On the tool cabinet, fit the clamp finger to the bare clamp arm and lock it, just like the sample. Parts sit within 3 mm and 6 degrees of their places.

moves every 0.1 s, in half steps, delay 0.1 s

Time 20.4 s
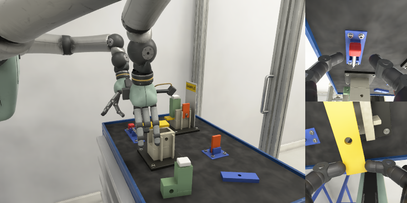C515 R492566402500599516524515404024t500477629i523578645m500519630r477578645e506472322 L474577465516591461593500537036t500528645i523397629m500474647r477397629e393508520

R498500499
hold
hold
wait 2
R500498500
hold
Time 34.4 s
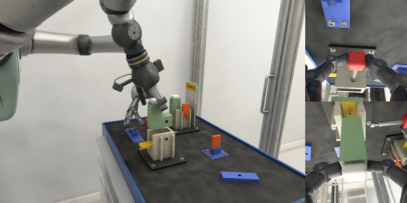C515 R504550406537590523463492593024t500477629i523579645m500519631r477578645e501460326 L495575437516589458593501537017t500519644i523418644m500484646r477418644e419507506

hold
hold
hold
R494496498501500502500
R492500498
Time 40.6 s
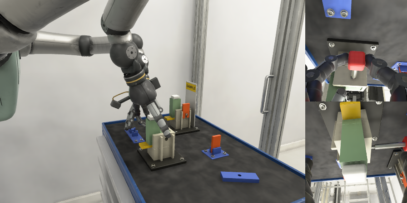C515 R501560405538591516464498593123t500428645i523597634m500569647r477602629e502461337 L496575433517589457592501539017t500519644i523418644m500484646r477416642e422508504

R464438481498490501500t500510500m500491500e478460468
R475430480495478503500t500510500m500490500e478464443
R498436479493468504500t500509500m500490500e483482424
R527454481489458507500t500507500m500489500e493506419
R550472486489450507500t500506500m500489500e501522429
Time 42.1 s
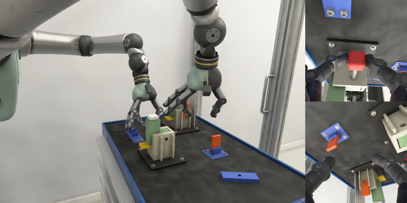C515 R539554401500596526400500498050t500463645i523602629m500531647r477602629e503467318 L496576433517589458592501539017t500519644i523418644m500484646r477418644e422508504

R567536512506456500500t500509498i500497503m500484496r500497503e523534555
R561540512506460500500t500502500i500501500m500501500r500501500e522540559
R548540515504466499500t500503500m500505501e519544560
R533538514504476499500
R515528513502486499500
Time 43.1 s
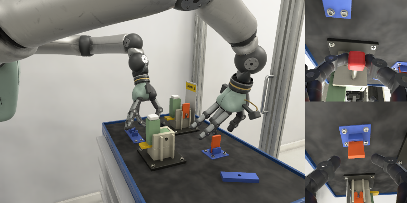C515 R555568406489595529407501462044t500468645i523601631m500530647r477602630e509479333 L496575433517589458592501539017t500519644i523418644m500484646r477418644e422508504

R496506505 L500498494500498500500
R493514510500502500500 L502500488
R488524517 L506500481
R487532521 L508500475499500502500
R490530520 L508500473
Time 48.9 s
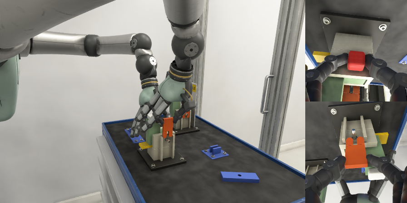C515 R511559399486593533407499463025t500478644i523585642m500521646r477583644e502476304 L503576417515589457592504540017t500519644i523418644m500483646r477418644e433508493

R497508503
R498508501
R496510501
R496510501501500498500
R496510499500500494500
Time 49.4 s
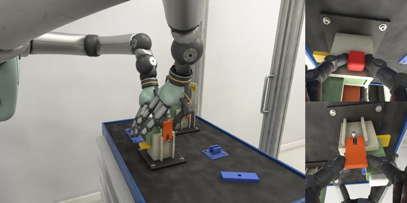C515 R511561400486593533407499463025t500478644i523585642m500521646r477583644e503477305 L503576417515589457592504540017t500519644i523418644m500483646r477418644e433508493

R494508498498500491500
R494508500498500491500
R496510501500500492500
R496510499500500494500
R496508499
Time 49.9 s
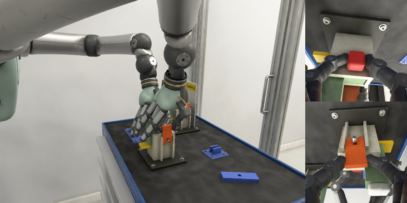C515 R510564400493594532407506463025t500478644i523585642m500521646r477583644e503478305 L503576417515589457592504540017t500519644i523418644m500484646r477418644e433508493

R496504499498500499500
R498502499
hold
hold
R498502499 Lt500489496m500517494
R498504499 Lt500499500m500501500
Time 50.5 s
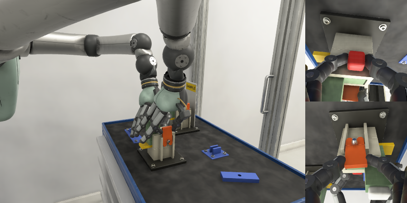C515 R510565400493595531407506462025t500477644i523585642m500520646r477583644e503478306 L503576417515589457592504540018t500519644i523418644m500483646r477418644e433508493

Lt500501500m500499500
L499500498
R496504499 Lt500501500
Lt500501500m500500499
Lt500505500i500499499m500496500r500499499
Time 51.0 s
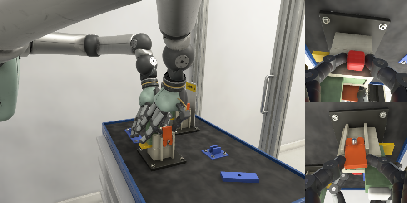C515 R510565400493595532407506462025t500477644i523586642m500520646r477583644e503478306 L503576417515589457592504540022t500521644i523418644m500480646r477418644e433508493

Lt500510500i500489493m500492500r500489493
Lt500508500i500487492r500487492
R498498501 Lt500504500i500487491r500487491
Li500489492m500499500r500489492
Li500492494r500492494
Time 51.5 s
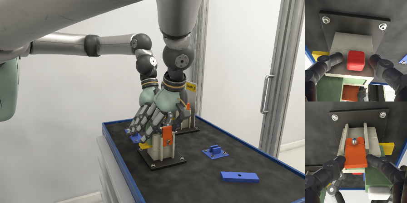C515 R510565400493595531407506462025t500477644i523586642m500520646r477583644e503478306 L503576417515589457592504540038t500528644i523403634m500473646r477403634e433508493

Li500495496r500495496
Li500498498r500498498
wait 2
Li500497498r500497498
Rt500518493m500472488r500505497 Lt500502500m500498500
Rt500507498i500501499m500489497r500502499 L496490507t500506500i500498498m500494500r500498498
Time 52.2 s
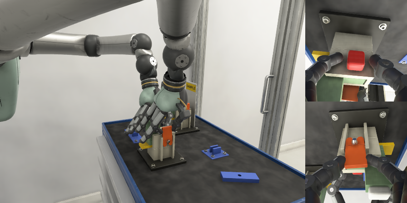C515 R510565400493595531407506462025t500477644i523586642m500520646r477583643e503478306 L503576417515589457592504540038t500529644i523398630m500473646r477398630e433508493

Rt500499500i500501500m500500501r500499500 L491478516t500509500m500491500
Ri500501500m500501500r500499501 L482460530t500511500m500489500
R496498501t500499500 L473444540t500512500m500489500e476458532
R497492495m500500499 L459428544e462442541
R500482487t500497500i500504497m500502500r500504497 L446424540e456448543
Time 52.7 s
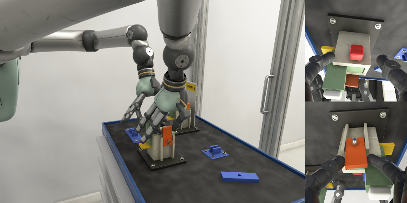C515 R510564399493595531407505463030t500475645i523585643m500523647r477583644e503478305 L498564425516589457591503540065t500542645i523397629m500459647r477397629e427499500

R502460473t500493500i500507495m500507500r500509494 L445434529e455448537
R501440461t500489500i500509494m500510500r500513491 L450448520e460452528
R499428448t500488500i500514490m500511500r500512491 L461464511
R493426439t500488500i500511492m500511500r500510492 L475478505
R487434440t500489500i500505496m500511500r500507494 L489488503
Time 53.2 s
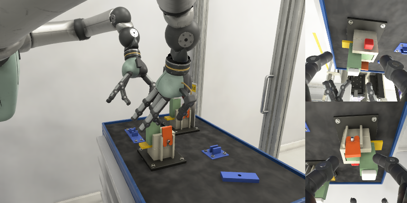C515 R510549388493595532407506463055t500463645i523596635m500535647r477598633e496475293 L487551430516589457591503540069t500544644i523397629m500458646r477397629e417490507

R485448447i500504496 L495496503
R486466464i500505495 L498500501
R490480478t500498500r500501499
R492490491r500501499
hold
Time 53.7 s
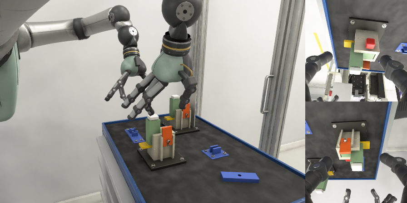C515 R508541378493595532407506463069t500456645i523602629m500543647r477602629e491475285 L487551431515589457592503540069t500544644i523397629m500458646r477397629e417490508

hold
hold
R496498499
hold
hold
hold
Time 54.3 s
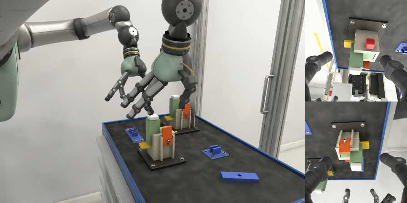C515 R508541378493595531407506463069t500456645i523602629m500543647r477602629e491475285 L487551431515589457592503540069t500544644i523397629m500458646r477397629e417490508

hold
hold
hold
hold
hold
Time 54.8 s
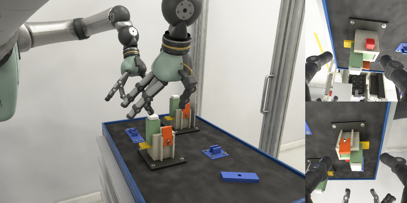C515 R508541378493595531407506463069t500456645i523602629m500543647r477602629e491475285 L487551431515589457592503540069t500544644i523397629m500458646r477397629e417490508

hold
hold
hold
hold
hold
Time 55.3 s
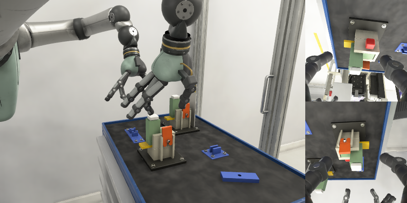C515 R508541378493595531407506463069t500456645i523602629m500543647r477602629e491475285 L487551431515589457592503540069t500544644i523397629m500458646r477397629e417490508

done
